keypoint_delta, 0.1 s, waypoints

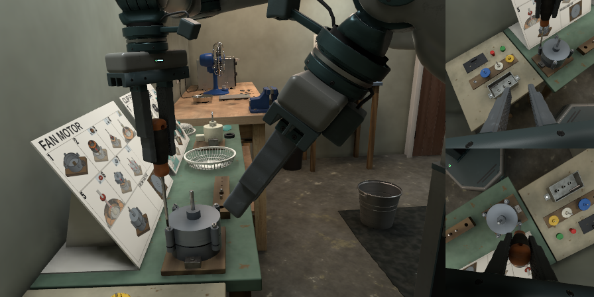R -118 169 538, 0 100 0, -63 0 -78, 32. L 17 174 357, -50 82 27, 47 0 88, 35. Base. Camera 403, -2 30 95, 100 5 0

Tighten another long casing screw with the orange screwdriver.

R499499500461500502542500500 L500500499500499502500500502 B499501500
